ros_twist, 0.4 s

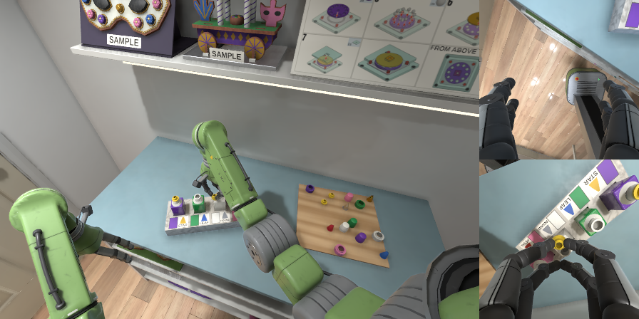R 563 -12 170, -1 -1 -100, 69 72 -1, 11, tips 19 -13 146, 18 14 146, -18 7 144, -18 -5 144. L 396 334 166, 0 0 -100, 0 -100 0, 126, tips 18 74 147, 18 -74 147, -18 -74 147, -18 74 147. Base. Head -10 45. Camera 114 -13 776, 70 -12 -71, -17 -98 0

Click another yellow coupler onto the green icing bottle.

right_twist: {linear: {x: 0.073, y: 0.141, z: -0.008}, angular: {x: -0.01, y: 0.00, z: 0.34}}
right_gripper: {position: 0.000}
right_thumb: {thumb_x: 0.000, thumb_y: 0.000, thumb_z: 0.000}
right_index: {index_x: 0.000, index_y: 0.000, index_z: 0.000}
right_middle: {middle_x: 0.000, middle_y: 0.000, middle_z: 0.000}
right_ring: {ring_x: 0.000, ring_y: 0.000, ring_z: 0.000}
left_twist: {linear: {x: 0.000, y: 0.001, z: 0.000}, angular: {x: 0.00, y: 0.00, z: 0.00}}
left_gripper: {position: 0.126}
left_thumb: {thumb_x: 0.000, thumb_y: 0.000, thumb_z: 0.000}
left_index: {index_x: 0.000, index_y: 0.000, index_z: 0.000}
left_middle: {middle_x: 0.000, middle_y: 0.000, middle_z: 0.000}
left_ring: {ring_x: 0.000, ring_y: 0.000, ring_z: 0.000}
cmd_vel: {linear: {x: 0.000, y: 0.000}, angular: {z: 0.000}}
head: {pan: 0.00, tilt: 0.00}
